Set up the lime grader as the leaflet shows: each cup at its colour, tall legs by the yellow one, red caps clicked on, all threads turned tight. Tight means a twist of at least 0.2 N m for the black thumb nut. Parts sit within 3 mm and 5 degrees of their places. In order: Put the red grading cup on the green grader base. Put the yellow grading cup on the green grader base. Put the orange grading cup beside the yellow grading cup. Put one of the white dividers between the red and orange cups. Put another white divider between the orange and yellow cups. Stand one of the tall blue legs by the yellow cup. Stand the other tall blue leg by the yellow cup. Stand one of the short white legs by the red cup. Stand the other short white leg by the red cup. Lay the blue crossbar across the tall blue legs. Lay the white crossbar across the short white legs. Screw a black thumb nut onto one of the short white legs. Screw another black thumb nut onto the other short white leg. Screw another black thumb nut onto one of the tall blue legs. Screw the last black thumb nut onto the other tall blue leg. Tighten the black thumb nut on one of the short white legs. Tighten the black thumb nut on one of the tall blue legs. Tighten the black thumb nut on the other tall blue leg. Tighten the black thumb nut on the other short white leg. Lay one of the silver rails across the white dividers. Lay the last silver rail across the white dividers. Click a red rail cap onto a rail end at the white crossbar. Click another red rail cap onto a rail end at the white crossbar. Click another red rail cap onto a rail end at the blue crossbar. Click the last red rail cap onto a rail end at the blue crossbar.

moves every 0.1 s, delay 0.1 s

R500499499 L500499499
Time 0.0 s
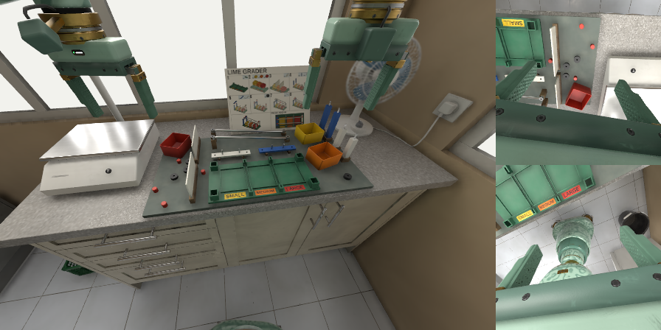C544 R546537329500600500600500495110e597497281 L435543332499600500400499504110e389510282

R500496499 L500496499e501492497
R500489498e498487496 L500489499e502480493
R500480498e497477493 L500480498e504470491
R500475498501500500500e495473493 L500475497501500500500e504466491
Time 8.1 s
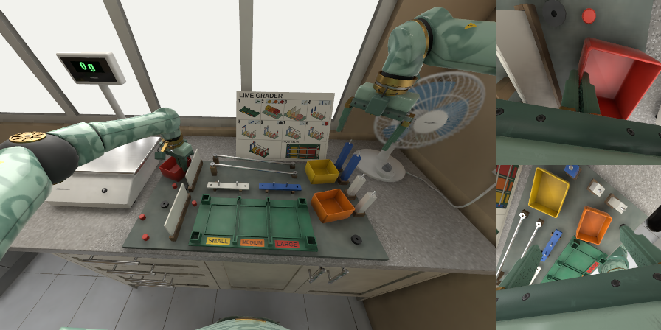C544 R581567345500600499569499427110e612514280 L434622369499600500409499542002e410549304

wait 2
L500489499
L500476499
L500459499
L500446499500501500500
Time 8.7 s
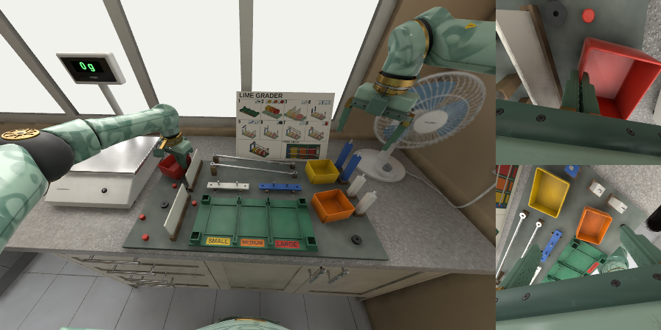C544 R581567345500600499569499427110e612514280 L434617369499600500409499542002e409547304

L502439499500502500500
L505441496500505500500
L515457489499514500500
L527476482499525500500e500487499
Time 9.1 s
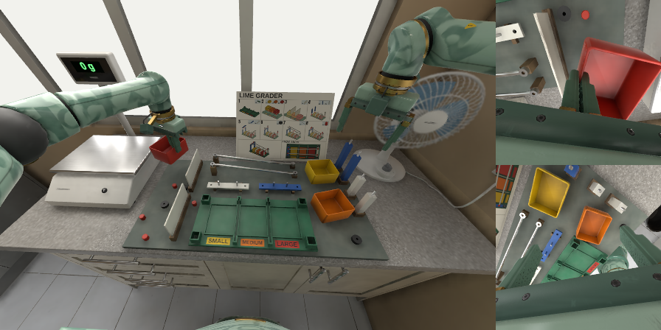C544 R581567345500600499569499427110e612514280 L435594369499600500411499545002e406535303

L541496474499537500500e501497500
L550508467500546500500e503504502
L554513464500550500500e508511505
L554515464499551499500e513514507
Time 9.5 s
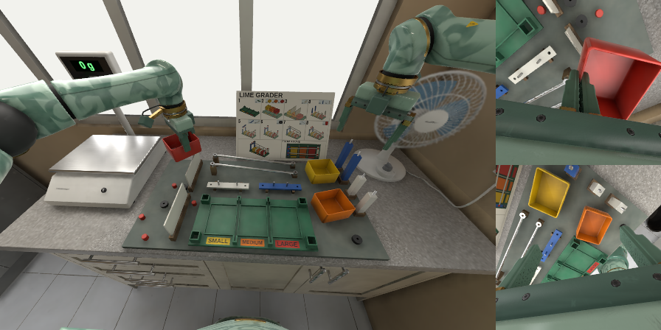C544 R581567344500600499569499427110e612514280 L451590359499600500443499582002e406533302

L554516464499551499500
L554515465500550499500
L554515464500550500500
L554515464500550499500
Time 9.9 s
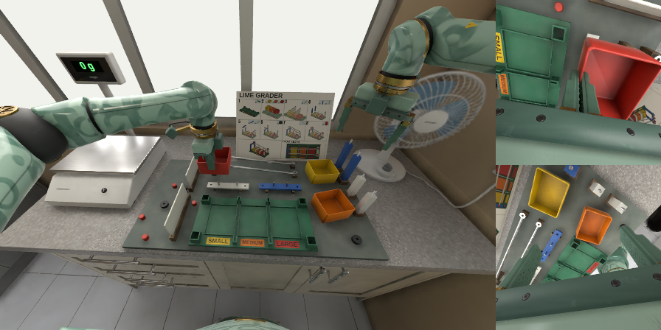C544 R581567344500600499569499427110e612514280 L474597344499600500514500599002e413539306

L554515465500549499500
L554515465500550499500
L553515465500550499500
L553515465500549499500
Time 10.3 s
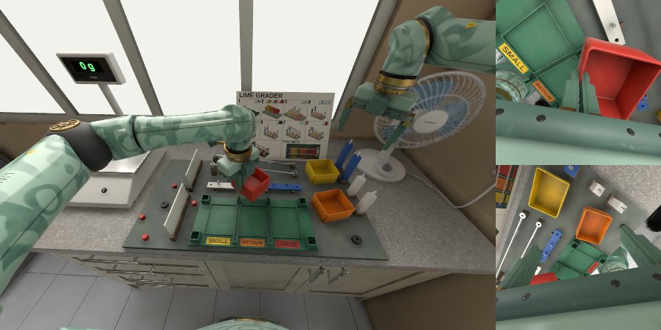C544 R581567344500600499569499427110e612514280 L497603330499600500577501563002e428547310

L546515469501543499500
L538515475501535499500
L523517485500522499500
L510516493500510499500
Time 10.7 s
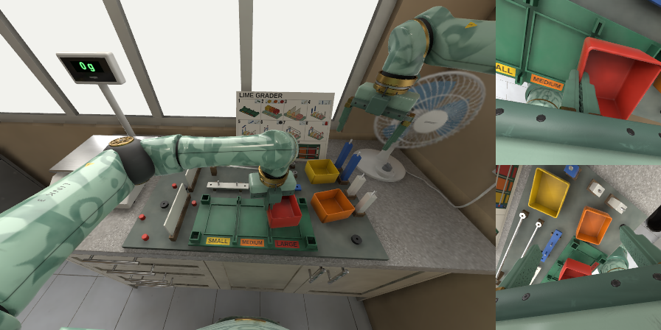C544 R581567345500600499569499427110e612514280 L517610317499600500600501504002e445556309

L502511498
hold
hold
hold
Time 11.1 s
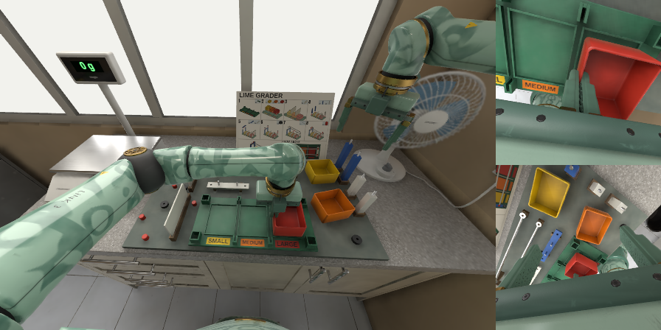C544 R581567344500600499569499427110e612514280 L519615315499600500600501495002e448560308

L499500501502500500500
L499501503503500500500
L499503503503500500500
L500505501
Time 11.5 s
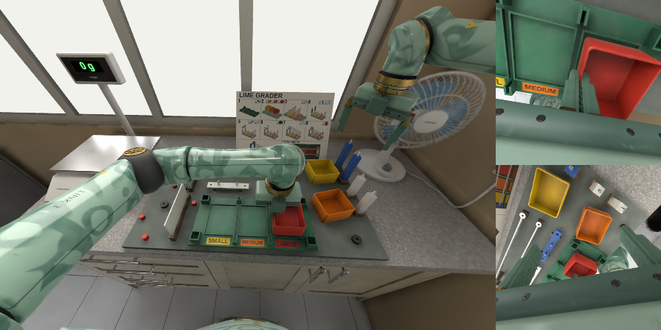C544 R581567344500600499569499427110e612514280 L519616316499600503600501495002e448560308

L500506499
L500506500
L500506500
L500505499
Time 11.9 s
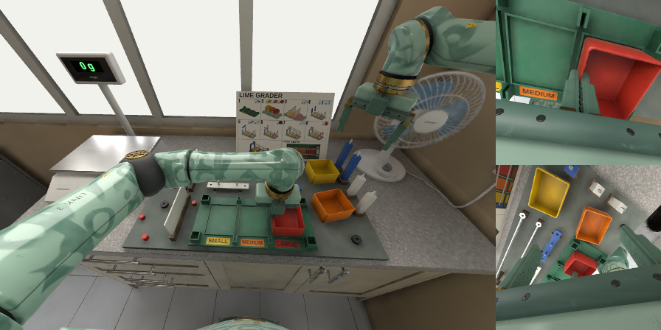C544 R581567344500600499569499427110e612514280 L519618316499600504600501495002e448562307

L500503499
hold
hold
L500501499500499500514
hold
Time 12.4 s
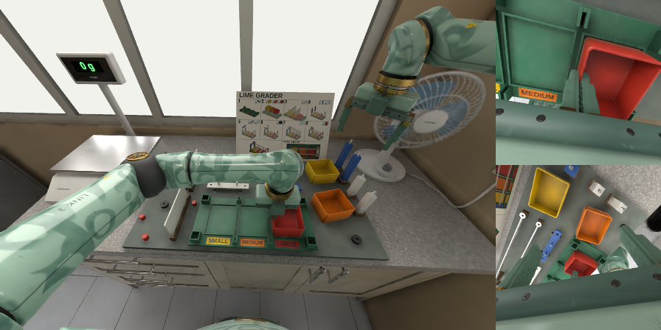C544 R581567345500600499569499427110e612514280 L519619316499600503600501495002e448563307

hold
hold
R499504500500502500460 L499495500
R498513503500506500460 L499486500
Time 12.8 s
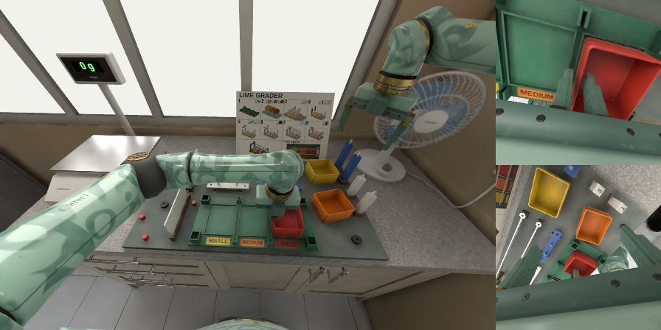C544 R581567344500600499569499427110e612514280 L519620316499600503600501496016e448563307

R498528507500512500460 L497475501e497487504
R497544512501519500460 L493467503500501500500
R496555515501523500470 L481468508
R496560516500526500500 L465475514
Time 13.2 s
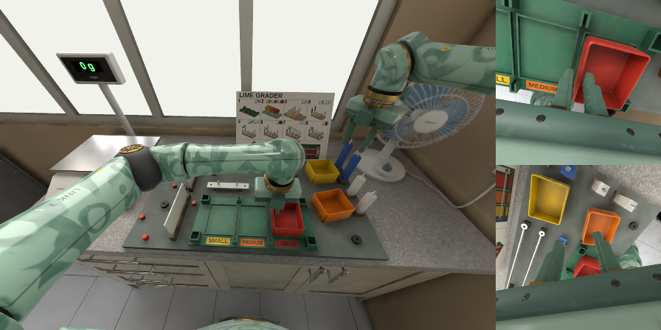C544 R580579348500600499555499417030e611520283 L518610316499600503600501496016e446558309

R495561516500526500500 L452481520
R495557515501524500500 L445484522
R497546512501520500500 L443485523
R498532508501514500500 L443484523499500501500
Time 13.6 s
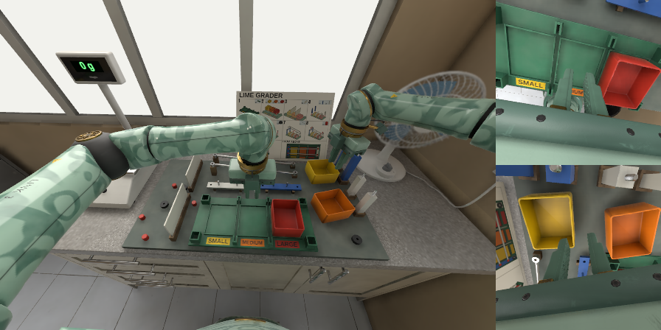C544 R578604354501600499522499403026e607534290 L500601324500600503600500496016e429551309

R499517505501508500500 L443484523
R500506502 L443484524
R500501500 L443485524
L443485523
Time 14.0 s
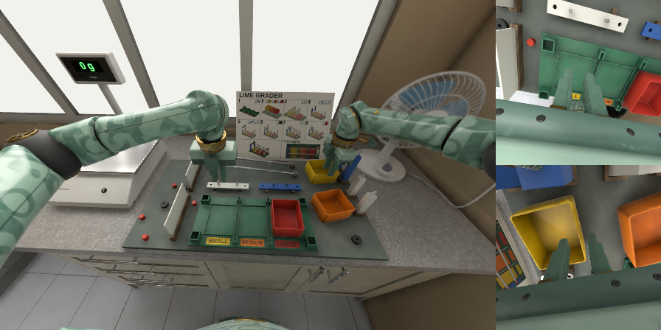C544 R578613357501600499508499400026e604540292 L476594334499600502600501496016e410548304

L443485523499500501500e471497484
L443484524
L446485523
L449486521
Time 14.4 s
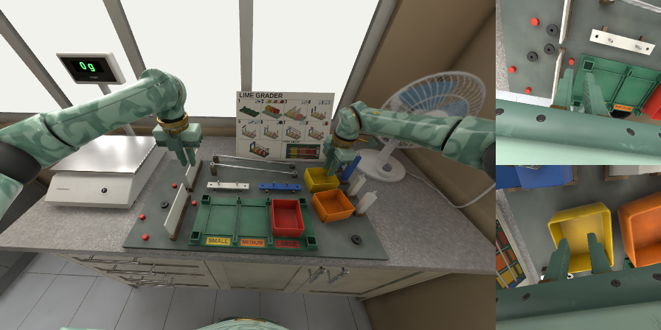C544 R578613357501600499508499400026e604540292 L452588344499600501600501495016e398546298

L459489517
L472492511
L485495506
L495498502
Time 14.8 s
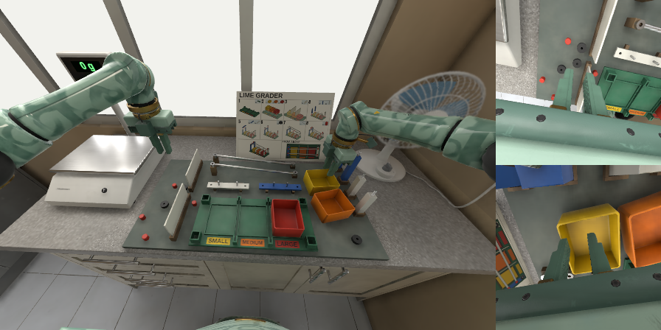C544 R578613357501600499508499400026e604540292 L434583351499600501600501496016e392544294

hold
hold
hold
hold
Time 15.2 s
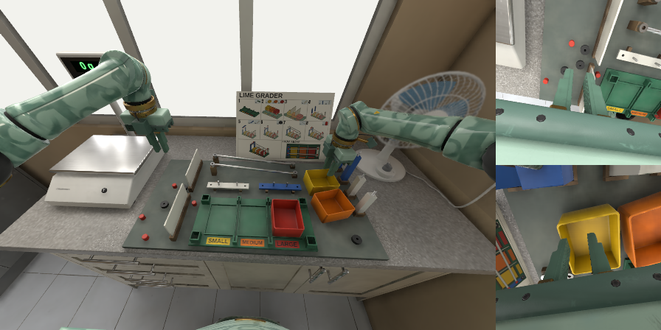C544 R578613357501600499508499400026e604540292 L433583352499600501600501496016e392544294

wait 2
R493500505500501500500 L500500499
R486500511
R484500513
R487499512500501500500
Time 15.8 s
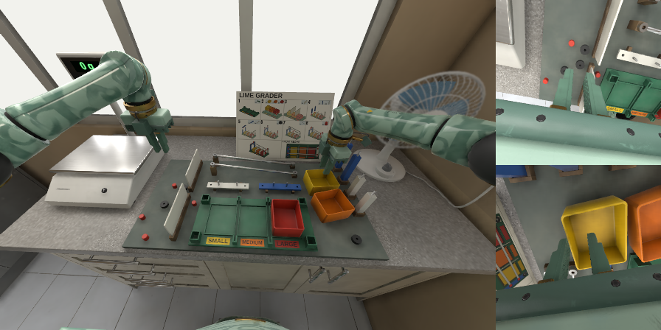C544 R574613360501600499507499400026e600540295 L433583352499600501600501496016e392544294

R492499506
hold
R500500499
hold
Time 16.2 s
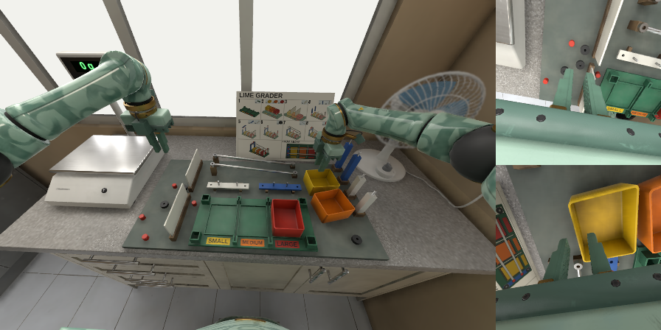C544 R571613362501600499507499400026e596541297 L433583352499600501600501496016e392544294

R500501500 L500500500
R500504500
R500509500
R501514500
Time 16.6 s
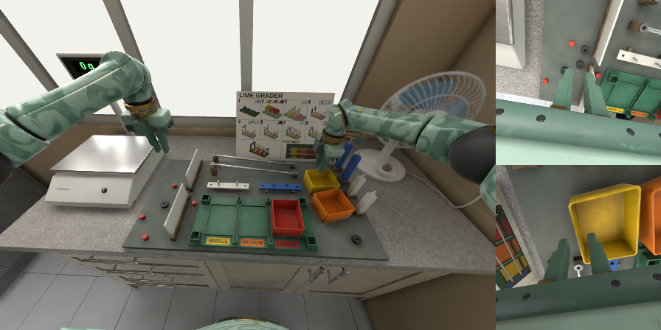C544 R572615362501600499507499400026e596542297 L433583352499600501600501496016e392544294

R501517500501500499500
R501515500
R500510500
hold
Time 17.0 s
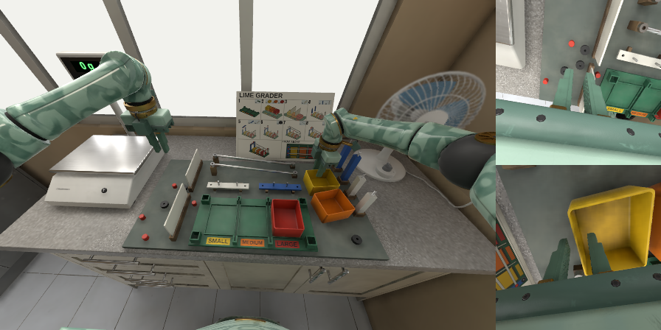C544 R572621363501600500507500400026e594545297 L433583352499600501600501496016e392544294

R500501499
hold
R500499499500500500474
hold
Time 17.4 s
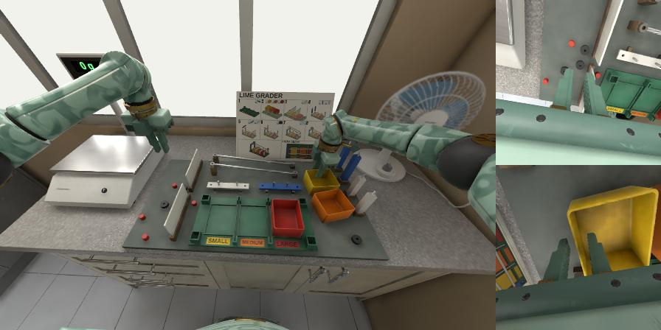C544 R572622362501600500507500400025e594546298 L433583352499600501600501496016e392544294

R500499500
hold
hold
hold
R500491499
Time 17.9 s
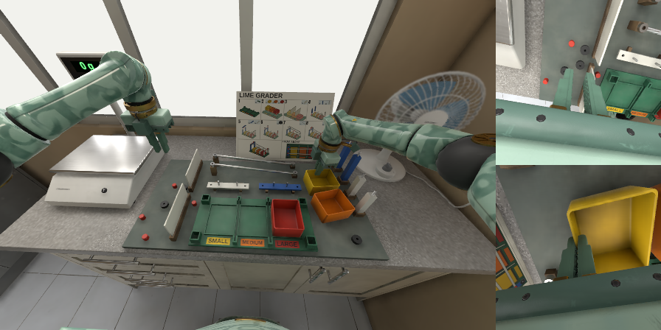C544 R572622363501600500507500400002e594546298 L433583352499600501600501496016e392544294

R500479499
R498464498500501500500
R494456496500504500500
R481461488499511500500
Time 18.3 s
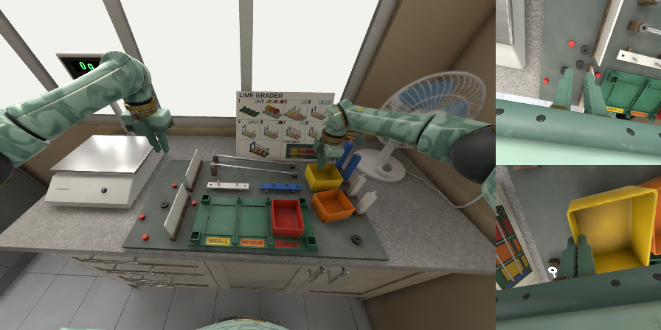C544 R571611362501600500505500400002e596541297 L433583352499600501600501496016e392544294

R469473480499519500500
R457486474499526500500
R449494469499530500500
R446499467499532500500
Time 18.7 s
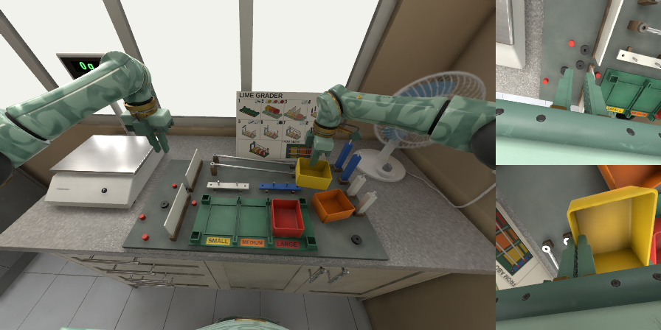C544 R556602354502600500475500403002e597534296 L433583352499600501600501496016e392544294

R446500467500533501500
R445500467500533501500
R446499467499532500500
R445499467499533500500
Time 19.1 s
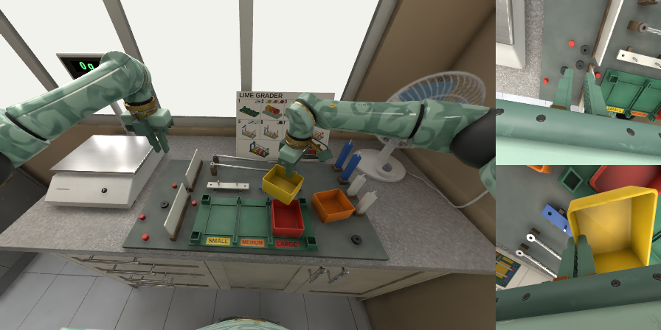C544 R533602341501600500433501426002e592535299 L433583352499600501600501496016e392544294

R446500467499533500500
R446500467499533500500e468513509
R447500467500532500500
R448503468500532500500
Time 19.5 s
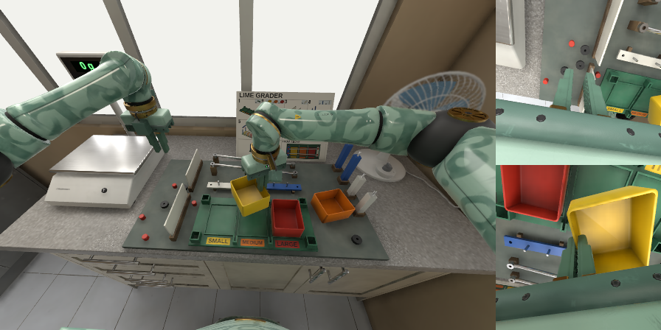C544 R510602327502600499406501466002e579538303 L433583352499600501600501496016e392544294

R453507471499529500500
R465519479499521501500
R479530487500513501500
R491529494500507500500
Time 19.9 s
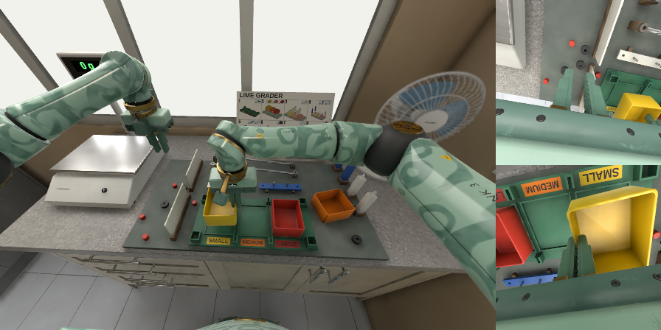C544 R492608317501600498400501501002e563545305 L433583352499600501600501496016e393544294

R497521498
R500511500
hold
hold
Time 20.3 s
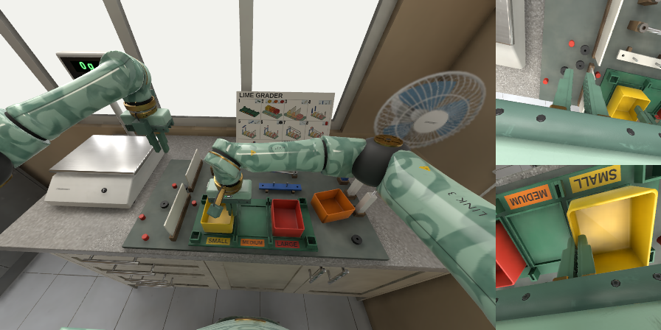C544 R491615316502600498400502506002e560551304 L433583352499600501600501496016e392544294

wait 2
R501500501501500501500
R502501502502500501500
R502504501
R501507500
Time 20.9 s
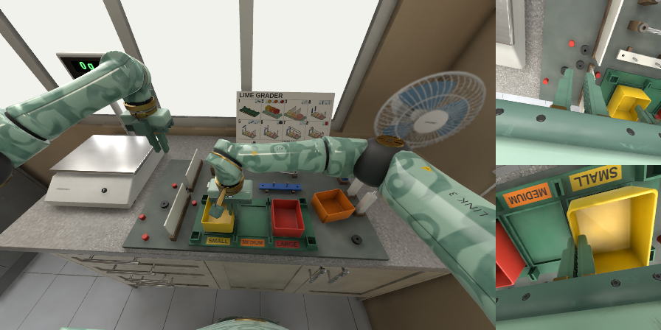C544 R491616317501600500400501505002e561551304 L433583352499600501600501496016e392544294

R500509500
R500508500
R500504500
R500501499
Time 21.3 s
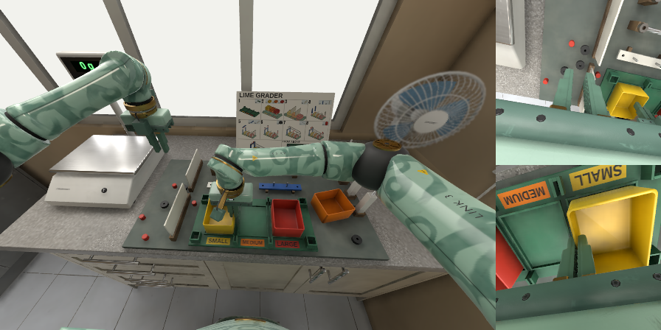C544 R491619317501600500400501505002e561553304 L433583352499600501600501496016e392544294

hold
hold
R500501499500500500514
hold
hold
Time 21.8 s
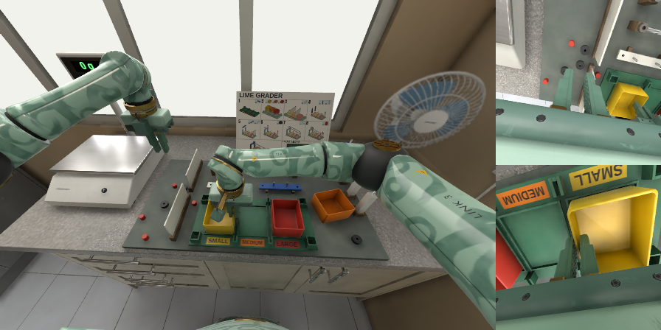C544 R491620317501600500400501505016e561554304 L433583352499600501600501496016e392544294

hold
R500493499
R500484499
R504474500500499500510
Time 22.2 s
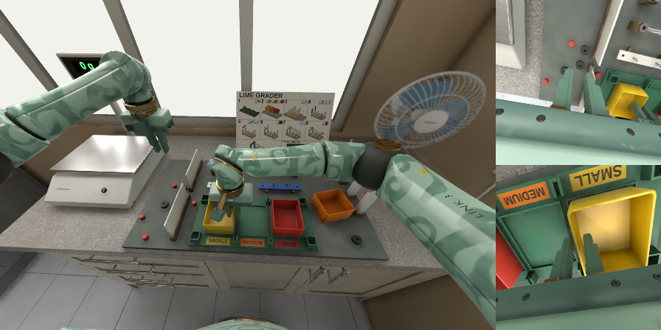C544 R491618317501600500400501505016e561553304 L433583352499600501600501496016e392544294

R510469501
R524474503500497500500
R542488505500495500500
R557498506500494500500
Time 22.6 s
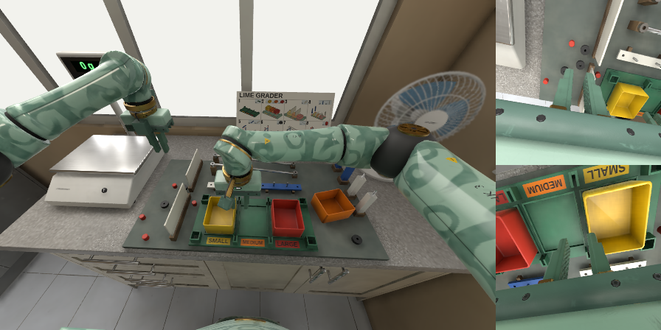C544 R499607318501600501400500502026e567546305 L433583352499600501600501496016e392544294

R564501507500494500500
R567502507500493500500
R567503507500493499500
R568503508500493499500
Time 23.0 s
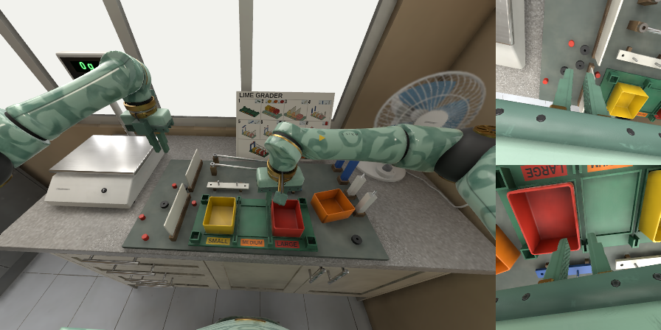C544 R525608320500600501400500493026e590543299 L433583352499600501600501496016e392544294

R568502508499493499500
R563503507500493499500
R556504506500494499500
R541507504500496499500
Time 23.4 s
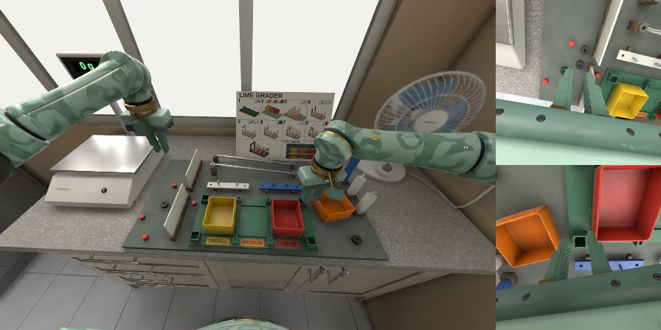C544 R553609323500600501402500482026e611541287 L433583352499600501600501496016e392544294

R523512503500498500500
R509513501
hold
R500501499500500499500
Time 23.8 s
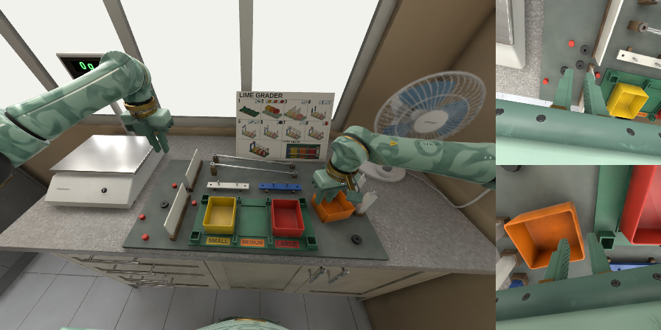C544 R562613324500600500402500480026e617542281 L433583352499600501600501496016e392544294

hold
hold
R499504500
R499510500
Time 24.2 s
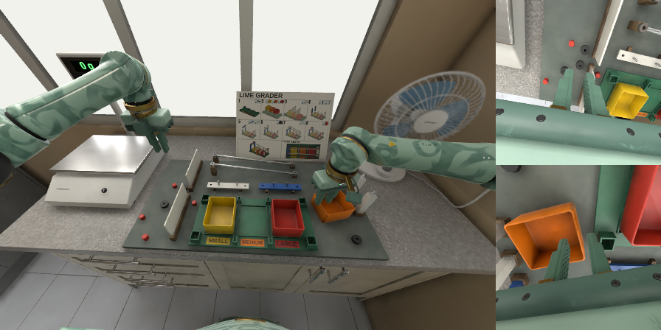C544 R562613324501600500402501479026e617543281 L433583352499600501600501496016e392544294

R499515499
R500517499
R500515499
R500510500
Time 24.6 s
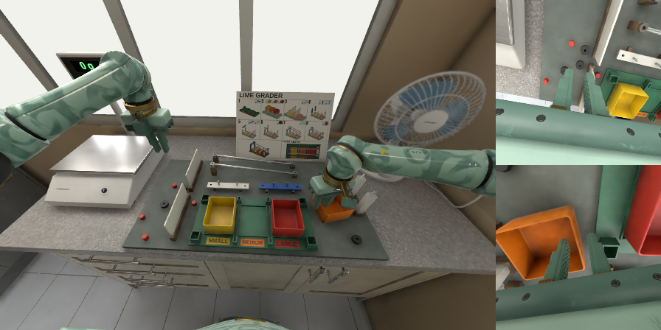C544 R561620324501600500402501479026e616546282 L433583352499600501600501496016e392544294

hold
hold
R500499499500500500474
hold
